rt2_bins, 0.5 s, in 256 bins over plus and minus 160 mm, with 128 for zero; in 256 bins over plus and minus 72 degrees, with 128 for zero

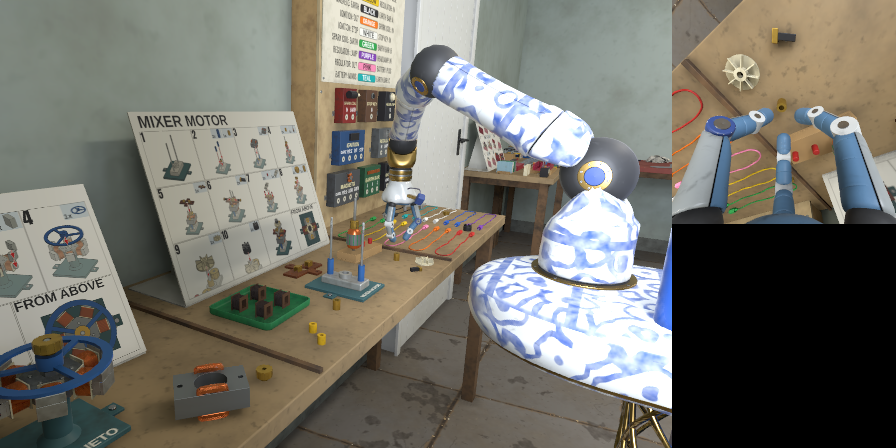R 513 -291 72, 0 -1 -100, 89 45 -1, 29, tips 0 -23 147, 19 11 147, -20 11 146. Base. Camera 44 875 412, 48 -84 -25, -87 -50 3

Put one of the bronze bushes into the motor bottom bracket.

0 128 126 119 128 128 128 203 128 128 128 128 128 128 128 128 128 128 128 128
